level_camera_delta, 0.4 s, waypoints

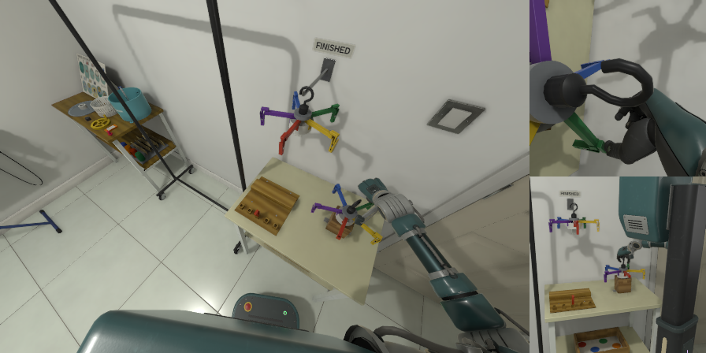R 431 633 380, 53 81 26, -37 -5 93, 23, tips 14 20 125, 15 73 126, 6 43 74, -10 40 66, -22 39 59. Base. Camera 788, 0 80 60, 100 0 0

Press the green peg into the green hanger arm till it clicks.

R499511499500499500499t501501500i499500500m500500500r500500500l500500500 B500500500
